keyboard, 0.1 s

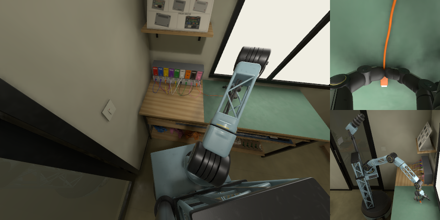R 675 840 774, 13 99 4, -8 -3 100, 0, tips 0 -13 157, 30 120 161, 0 8 160, -30 118 162. Base. Camera 1625, 0 82 58, 100 0 0

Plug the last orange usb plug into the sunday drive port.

> r7 thumb 0 1 -1 index 0 -1 0 middle 0 -2 0 ring 0 -1 1
